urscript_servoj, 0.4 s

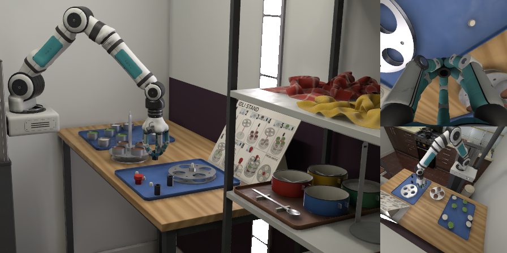R joints 37 34 102 0 43 -126, 495 -321 80, 1 0 -100, 2 100 0, 19, tips 0 -15 147, 15 -6 146, 11 15 147, -11 15 147, -16 -4 147. Torso joints 724. Base. Camera -348 -2233 707, 45 86 -24, 89 -46 2
servoj([0.6374, 0.6013, 1.7863, 0.0067, 0.7455, -2.1924])
rq_move(225)
set_thumb([0.000, -0.015, 0.147])
set_index([0.015, -0.006, 0.146])
set_middle([0.011, 0.015, 0.147])
set_ring([-0.011, 0.015, 0.147])
set_little([-0.016, -0.004, 0.147])
set_torso([0.724])
set_base([0.000, 0.000, 0.0000])

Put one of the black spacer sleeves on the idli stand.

servoj([0.5635, 0.3844, 1.8852, 0.0012, 0.8705, -1.9289])
rq_move(248)
set_thumb([0.000, -0.005, 0.142])
set_index([0.004, -0.001, 0.140])
set_middle([0.002, 0.003, 0.139])
set_ring([-0.004, 0.004, 0.140])
set_little([-0.004, -0.001, 0.140])
